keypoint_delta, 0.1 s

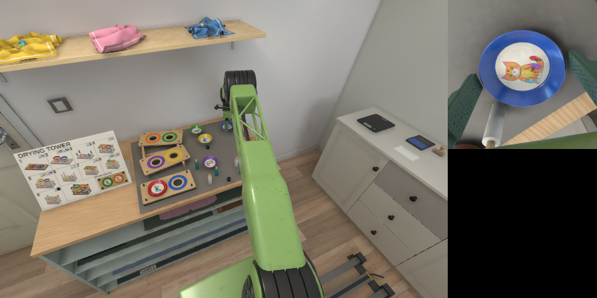R 24 886 1165, 0 100 0, 12 0 99, 104. Base. Camera 921, 0 69 72, 100 0 0

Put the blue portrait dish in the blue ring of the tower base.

R500504500500501501500500501 B500500500
